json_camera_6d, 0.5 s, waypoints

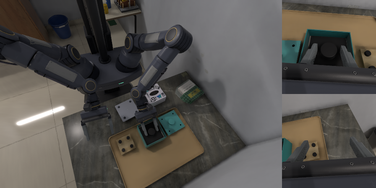R -186 184 637, 22 97 11, -95 23 -19, 99. L 56 200 758, 31 95 11, -91 32 -24, 55. Base. Camera 818, 5 -51 -86
{"right": {"position": [-0.186, 0.184, 0.637], "rotation": [0.208, 0.063, -0.976, -0.954, 0.233, -0.189], "gripper": 0.099}, "left": {"position": [0.056, 0.200, 0.758], "rotation": [0.264, 0.022, -0.964, -0.915, 0.323, -0.244], "gripper": 0.055}, "base": [0.000, 0.000, 0.000]}

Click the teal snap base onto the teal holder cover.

{"right": {"position": [-0.186, 0.184, 0.637], "rotation": [0.208, 0.063, -0.976, -0.954, 0.233, -0.189], "gripper": 0.099}, "left": {"position": [0.062, 0.189, 0.745], "rotation": [0.266, 0.022, -0.964, -0.913, 0.326, -0.245], "gripper": 0.055}, "base": [0.000, 0.000, 0.000]}
